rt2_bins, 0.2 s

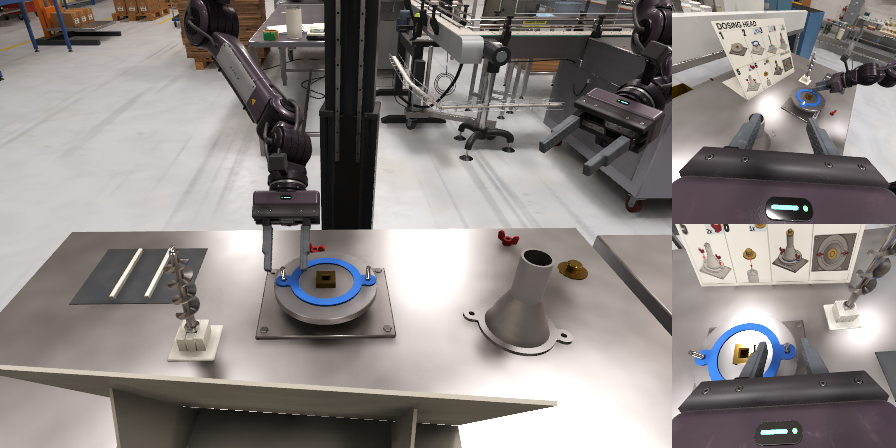R 538 -23 859, 74 12 -66, 17 -99 1, 47. L 439 394 1038, 53 -73 -42, -78 -62 9, 66. Base. Camera 1079 142 1296, -83 -13 -54, -15 99 0

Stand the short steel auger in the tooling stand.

0 128 117 154 128 128 133 145 136 124 112 137 135 151 102 128 128 128
